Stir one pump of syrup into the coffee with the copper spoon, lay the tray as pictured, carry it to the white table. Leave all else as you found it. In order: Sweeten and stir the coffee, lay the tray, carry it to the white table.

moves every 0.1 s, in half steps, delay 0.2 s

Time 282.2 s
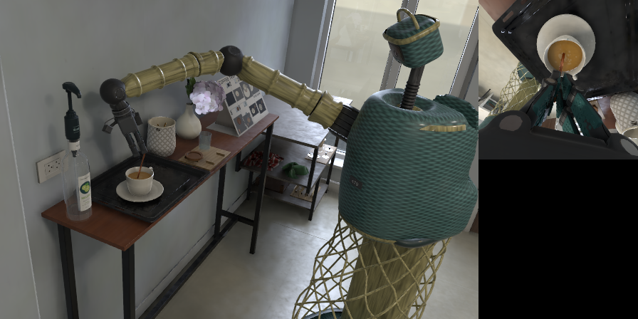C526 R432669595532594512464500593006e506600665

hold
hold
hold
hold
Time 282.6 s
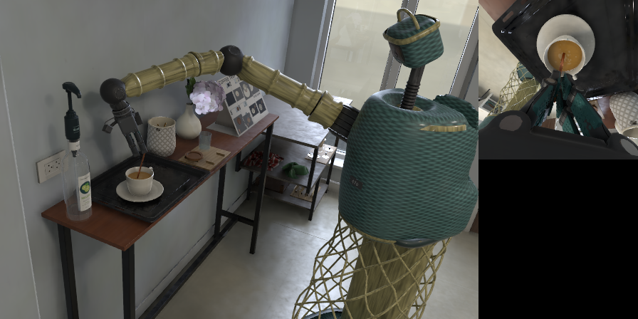C526 R432669595532594512464500593006e506600665

hold
R502498500
hold
hold
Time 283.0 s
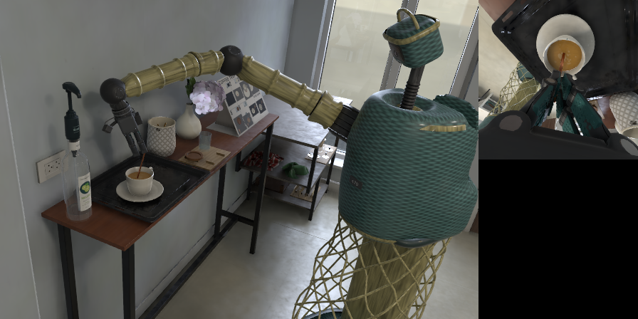C526 R432669595532594512464500593006e506600665

R487498515
R478498530
R495500540
R523500540
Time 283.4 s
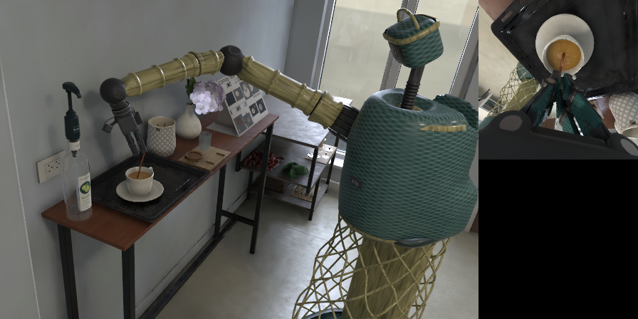C526 R430669597532594513464500593006e506601665

R546496526
R554494506
R550496482
R537500463
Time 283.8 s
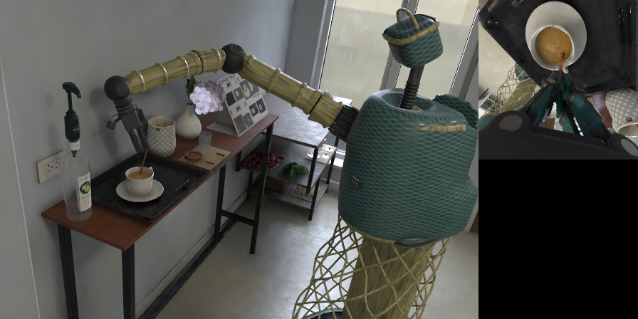C526 R436669604531594512464500593006e509599676

R516500451
R498500446
R476498454
R458498471
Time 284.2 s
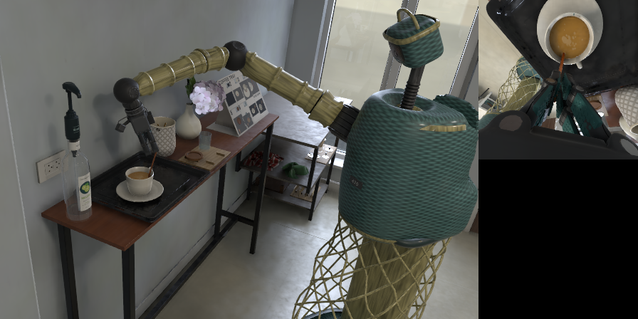C526 R442669596532594513464500593006e508598671

R450500494
R453500516
R467500535
R484498547
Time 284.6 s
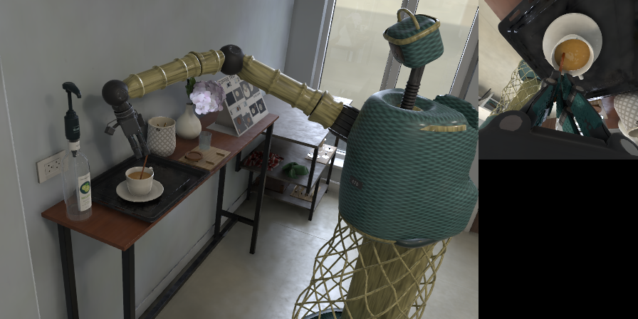C526 R433669592532594512464500593006e505600662

R508498549
R527496544
R544496526
R554498506
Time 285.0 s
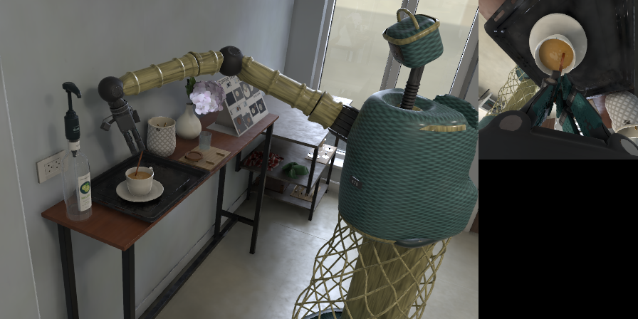C526 R431670602532594512464500593006e507600671

R550498482
R537496463
R518498451
R498500448
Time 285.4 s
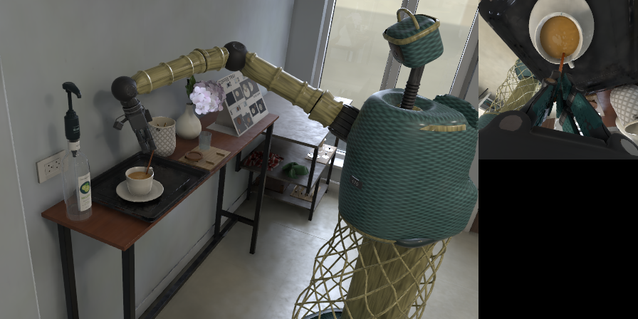C526 R441669602531594512464500593006e509598676

R473500456
R458500471
R452500494
R453500514
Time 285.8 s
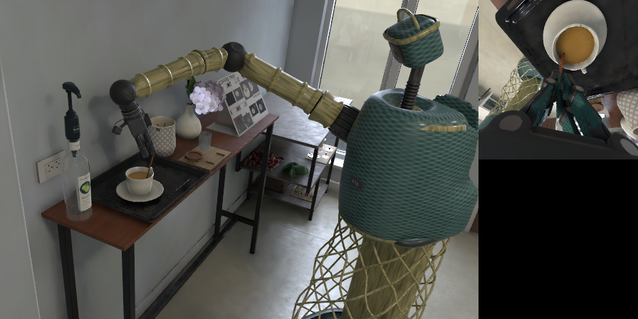C526 R438669592532594513464500593006e506599665

R465500535
R484498547
R508496551
R529496544
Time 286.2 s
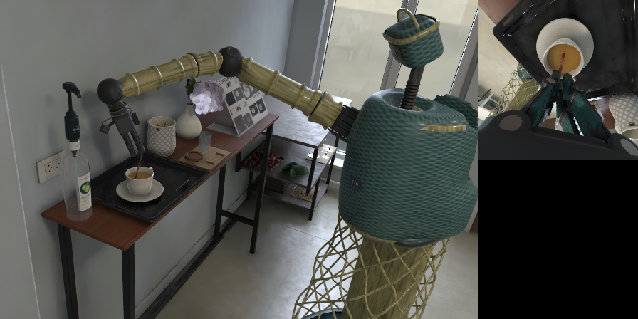C526 R429670598532594512464500593006e505601665

R544498526
R552498506
R550498482
R539496463
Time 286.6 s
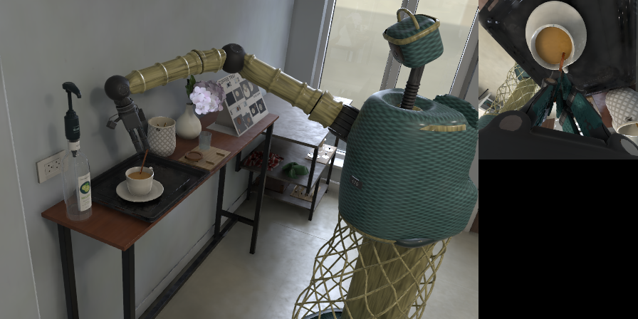C526 R436669604531594512464500593006e509599676

R518498449
R496500446
R473500456
R458500471
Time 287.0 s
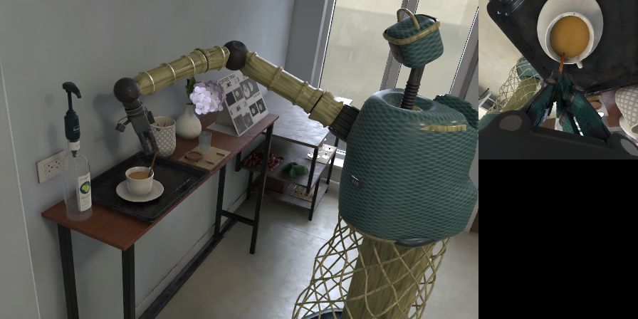C526 R442669596532594513464500593006e508597671

R452500494
R453498516
R467498535
R484498547
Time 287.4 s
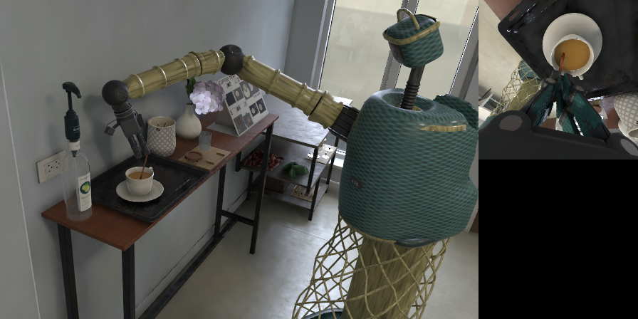C526 R433669592532594512464500593006e505600662

R508498551
R529498544
R544498526
R552496506e512496545
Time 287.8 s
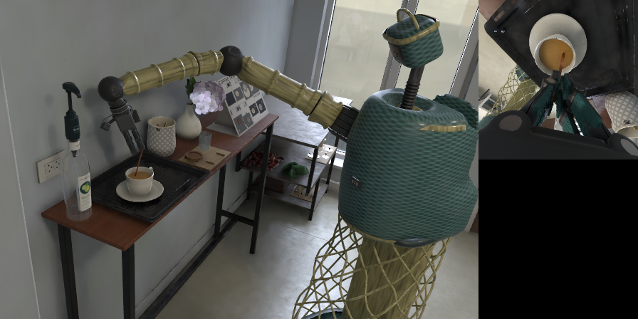C526 R431669602532594512464500593006e507600671

R550498482
R537498465
R509498457
R485498459
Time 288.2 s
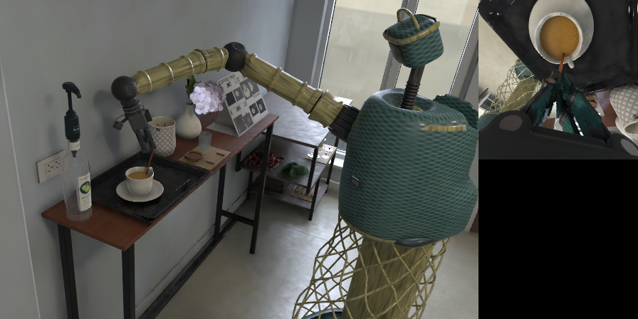C526 R441669602531594513464500593006e509598676

R484500473
hold
hold
hold
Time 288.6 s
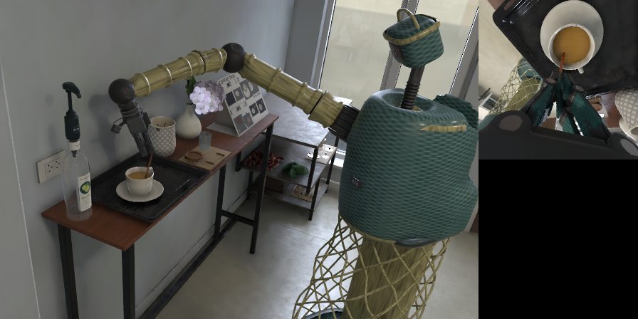C526 R439670595532594513464500593006e507599670

hold
hold
R500498496
R500498496
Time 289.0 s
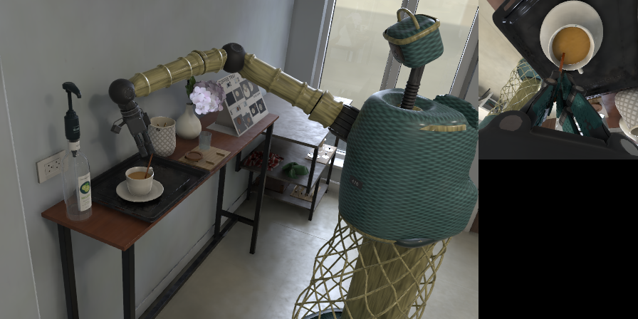C526 R439669595532594512464500593006e507599670

hold
hold
hold
hold
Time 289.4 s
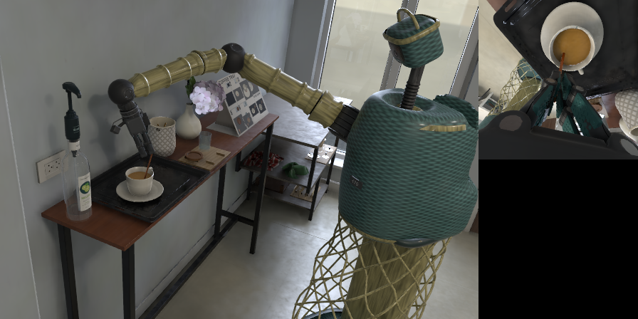C526 R439669595532594512464500593006e507599670

hold
hold
hold
hold
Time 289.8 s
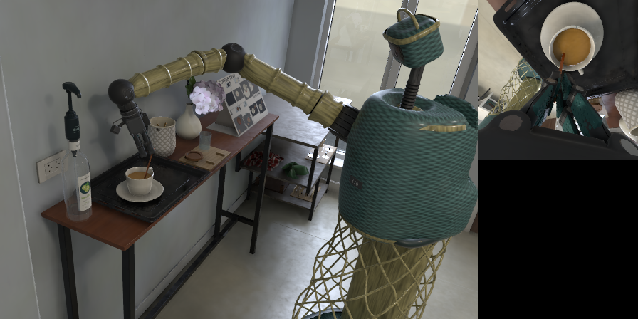C526 R439669595532594512464500593006e507599670

hold
hold
hold
hold
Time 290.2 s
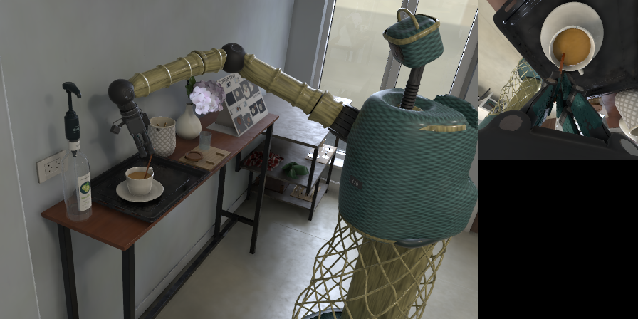C526 R439669595532594512464500593006e507599670

hold
hold
hold
hold
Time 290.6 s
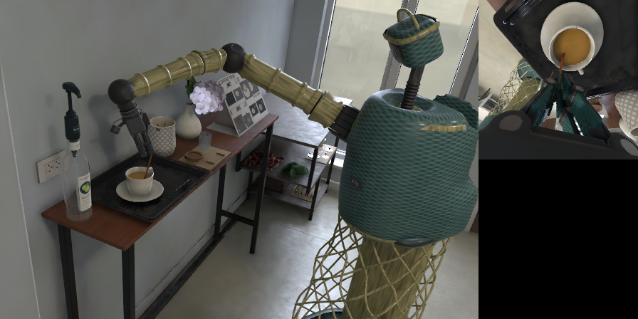C526 R439669595532594512464500593006e507599670

hold
hold
hold
hold
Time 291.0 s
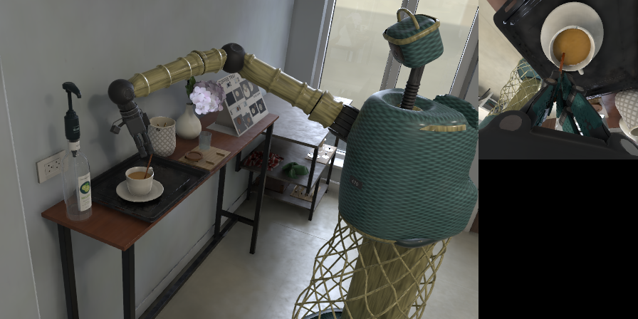C526 R439669595532594512464500593006e507599670

hold
hold
hold
hold
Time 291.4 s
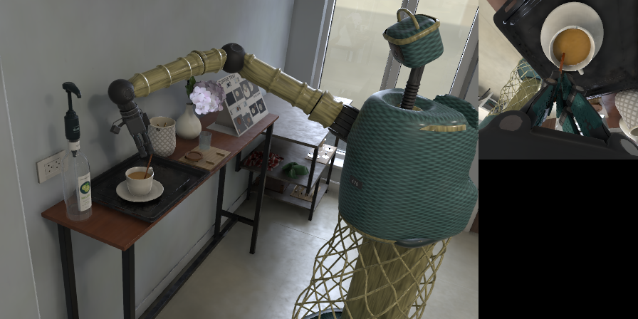C526 R439669595532594512464500593006e507599670

hold
hold
hold
hold
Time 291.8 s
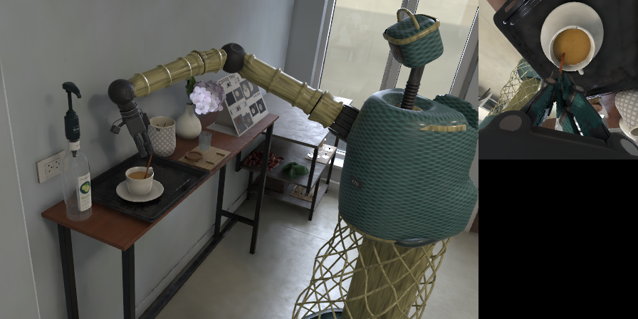C526 R439669595532594512464500593006e507599670

hold
hold
hold
hold
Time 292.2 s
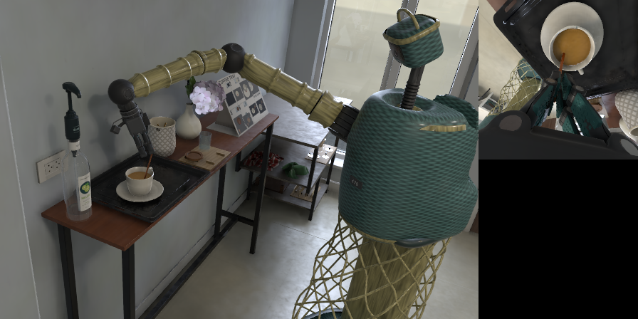C526 R439669595532594512464500593006e507599670

R493486507
R485468515
R487448513
R493432507
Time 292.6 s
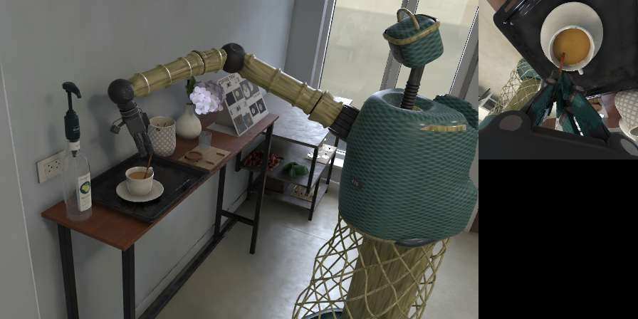C526 R438667596532594512464500593006e508598670

R500422502
R508422503502502504500
R521452514501508516500
R532484525500514528500
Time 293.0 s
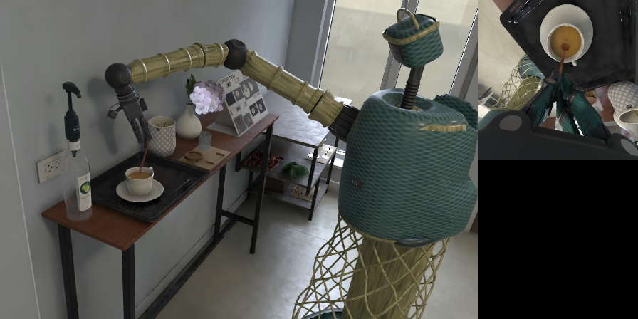C526 R436653598531594512464500593006e510592670

R540502531499516532500
R538508527499516532500
R536514523501518534500
R534518521501518534500
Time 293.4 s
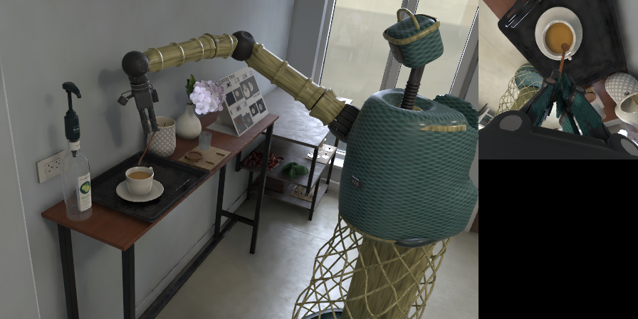C526 R444650604509599510476492597006e518587688

R532518521499518532500
R532522521499516532500
R530528520501516532500
R531534517501518532500
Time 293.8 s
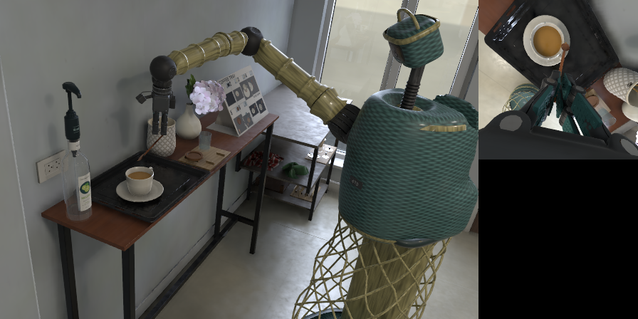C526 R450654608488599511490488599006e526587702

R531544513501518532500
R531554513501516534500e510518529
R531564511501516534500
R531570509499518532500
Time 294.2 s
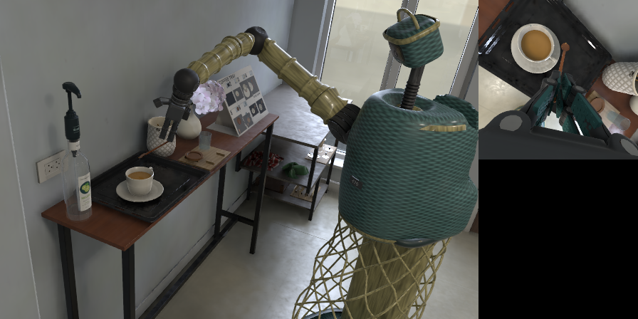C526 R456663612466593515506486599006e530589710

R530574506499518532500
R528574506501518534500
R524576506501518534500
R520574506501516532500
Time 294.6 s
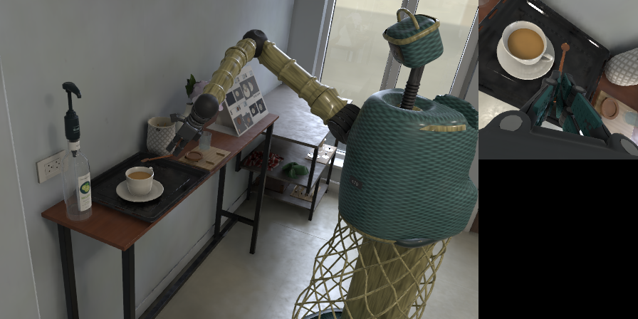C526 R462679614446581521522490597006e527592709

R515574507501516532500
R512568505500516530500
R508552503500512522500
R504534502501508514500
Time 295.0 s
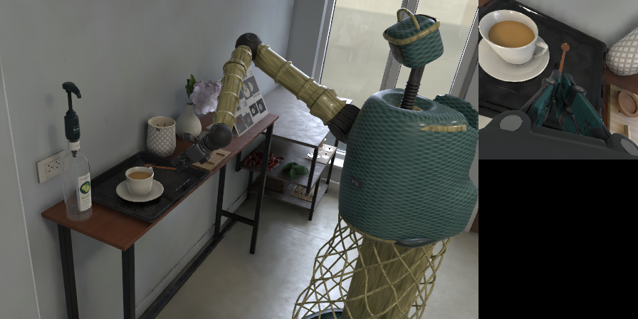C526 R466695615430566529536496593006e519595699

R504516502499504508500
hold
hold
hold
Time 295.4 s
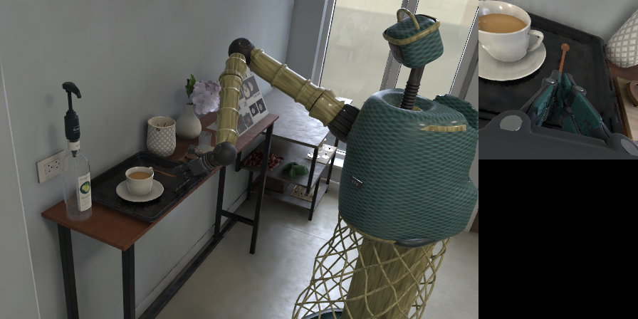C526 R467701616426559533541501591006e516598695

hold
hold
hold
R502498502
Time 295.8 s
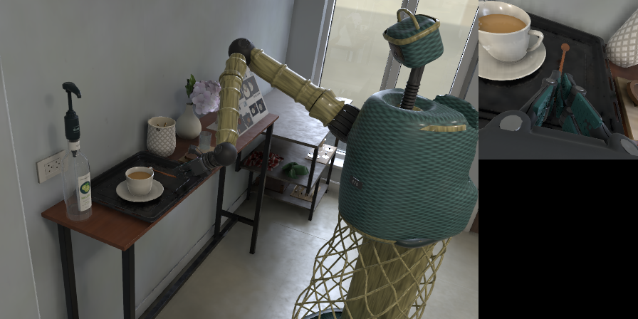C526 R467701616426559533541500591006e516598695

hold
hold
hold
R500516498502500500500
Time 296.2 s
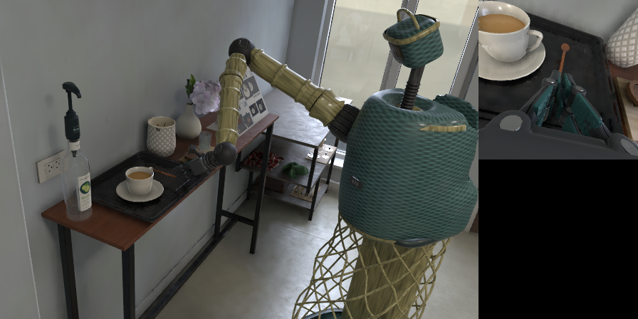C526 R467701616426559533541500591006e517598695

R500532498502498502500
R500534498
R500526500500500500522
R502514500
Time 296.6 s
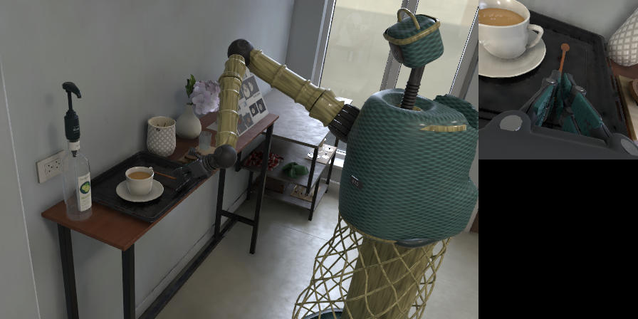C526 R467706616425558533540500592006e515600693

hold
hold
hold
hold
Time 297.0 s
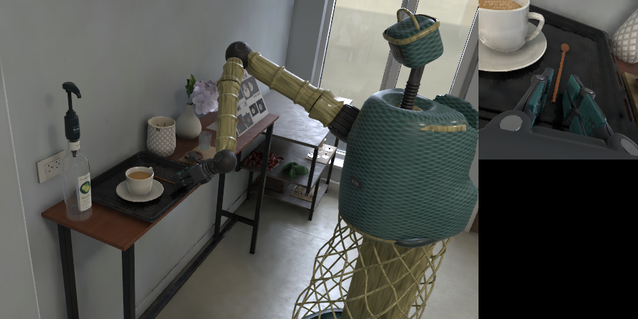C526 R467708616426558533540500592028e514601692

hold
hold
hold
hold
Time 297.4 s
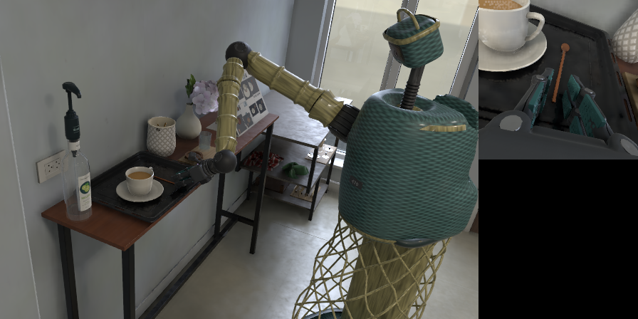C526 R467708616426558533540500592028e514601692

R502496498
R504482498
R506464498500500500540
R511448507498500498540
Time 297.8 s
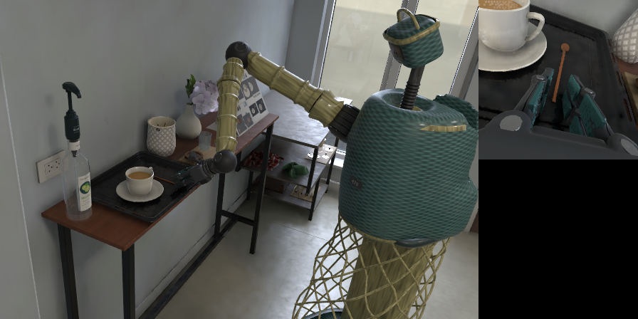C526 R467708616426558533540500592028e514600692

R516440523498500496540
R518452554497500492540
R518470580495500486529
R517482590493500485500
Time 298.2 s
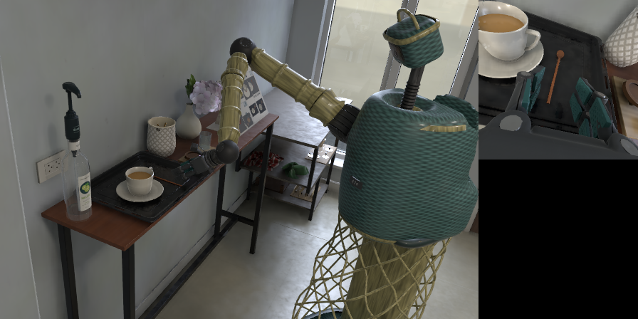C526 R469697620427560532540500592074e522597706

R515484587493500485500
R514488573495502488500
R511488559497502490500
R508490553499500492500
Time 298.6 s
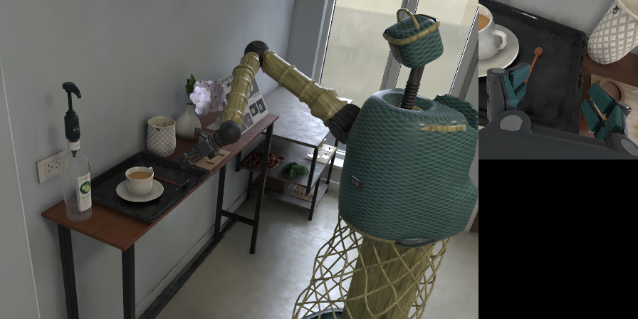C526 R473693639434570528540500592097e539611734

R508492551499500492500
R508492547497502492500
R507492539498502494500
R505494535498502494500e534638521
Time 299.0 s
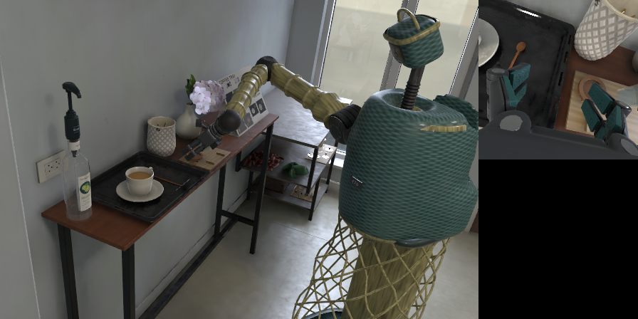C526 R475691650439575526539500592097e552636749

R507494535500502496500e533608513
R509492541500502496500e537584513
R510490555499502492500e547580516
R512488571497502488500e559568521
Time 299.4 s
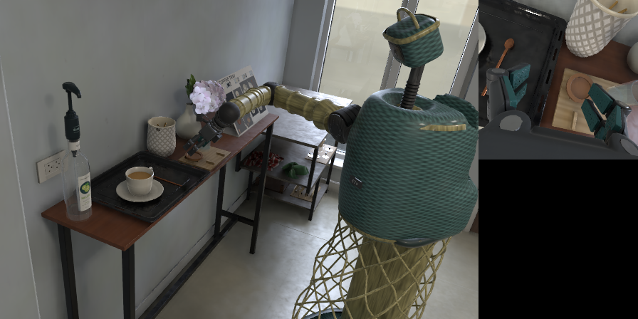C526 R476690658443579524540500592097e560663753

R511490565497502490500e553540520
R508492545498502494500e535512515
R502494520e515500507
Re504494504
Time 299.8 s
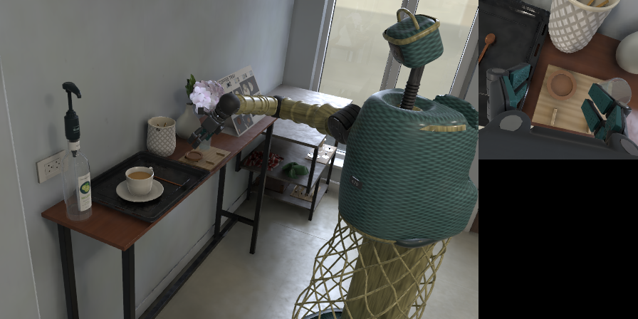C526 R479688671449583521540501592097e571674756

hold
R502498496500500500500
hold
R500502500500500500496
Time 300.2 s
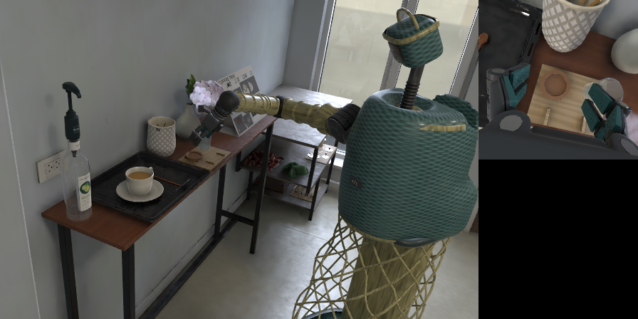C526 R479687673450584522540500592097e571674757

R494516504e504488504
R487532507e509480509
R481546511
R479554512
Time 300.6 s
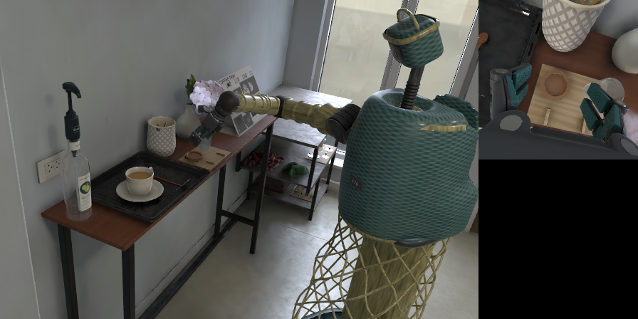C526 R478690673450584522540500592093e572672758

R479554510
R481544507
R488532505
R492524503
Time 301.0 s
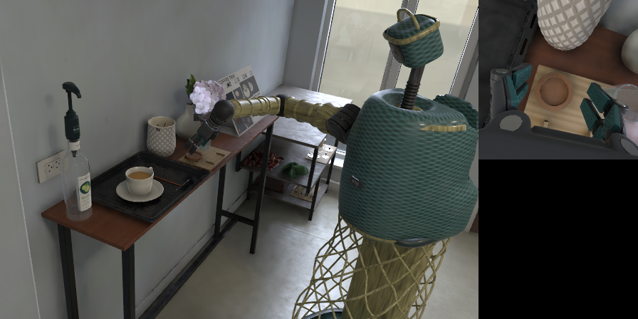C526 R473701676450584522540500592093e573672758

hold
R500504500
R500500500500500500460
R500500500500500500460
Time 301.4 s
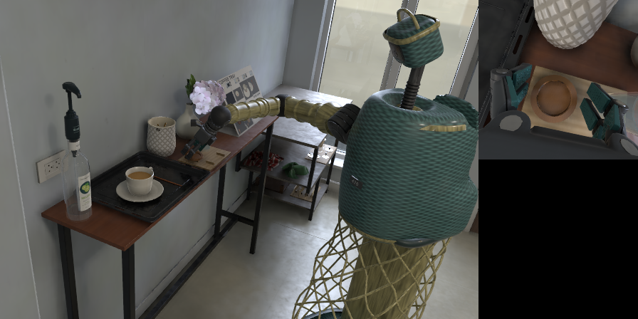C526 R471706677450584522540500592093e574672758

R500498498500500500460
R502498498500500500460
R502498498500500500490
R502498498500500500490
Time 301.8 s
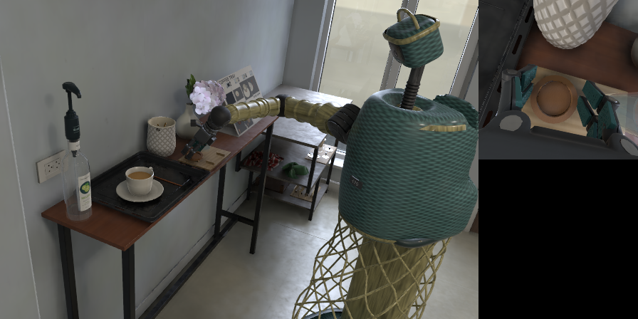C526 R471706677450584522540500592079e574672758

R500498498500500500490
hold
hold
hold
